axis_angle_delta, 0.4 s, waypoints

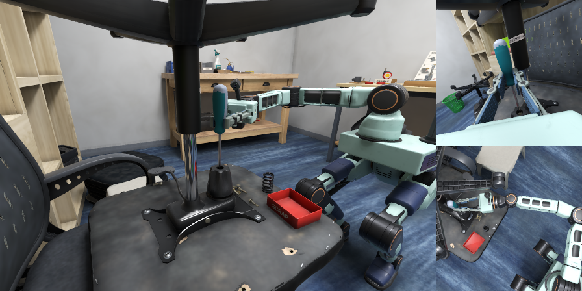R 704 -37 777, 76 64 0, 64 -76 2, 21. Base. Camera 942 390 886, -45 -83 -33, -88 47 0

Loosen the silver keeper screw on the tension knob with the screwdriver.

position: -0.3 0.3 0.3; rotation: 0.02 -0.02 -1.00 28.7; gripper: 0.0
base: 0.0 0.0 0.0
